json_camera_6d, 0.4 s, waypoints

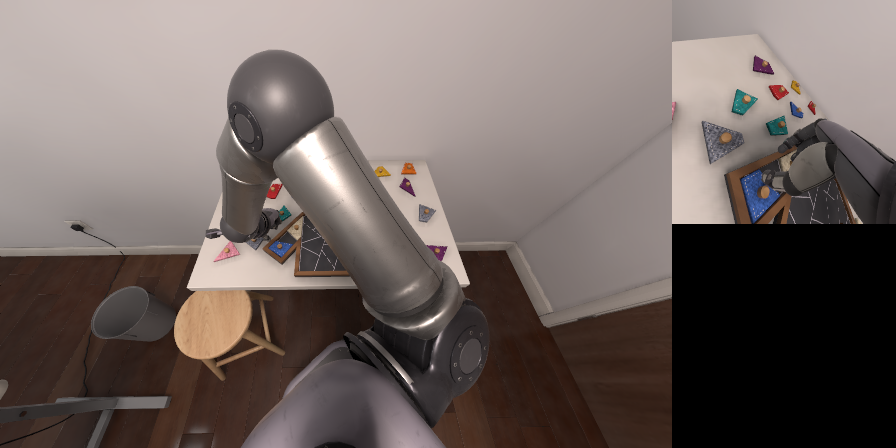R -187 22 638, 0 57 82, 14 -81 57, 18, tips 12 18 104, 12 61 106, 5 36 60, -8 34 54. Base. Head -40 55. Camera 602, 0 -57 -82
{"arm": {"position": [-0.187, 0.022, 0.638], "rotation": [-0.990, -0.114, 0.080, 0.139, -0.812, 0.567], "gripper": 0.018, "thumb": [0.012, 0.018, 0.104], "index": [0.012, 0.061, 0.106], "middle": [0.005, 0.036, 0.060], "ring": [-0.008, 0.034, 0.054]}, "base": [0.000, 0.000, 0.000], "head": [-0.699, 0.967]}

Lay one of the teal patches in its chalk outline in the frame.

{"arm": {"position": [-0.252, -0.032, 0.680], "rotation": [-0.926, 0.307, -0.217, -0.376, -0.764, 0.525], "gripper": 0.018, "thumb": [0.012, 0.018, 0.104], "index": [0.012, 0.061, 0.106], "middle": [0.005, 0.036, 0.062], "ring": [-0.009, 0.034, 0.055]}, "base": [0.000, 0.000, -0.001], "head": [-0.697, 0.967]}
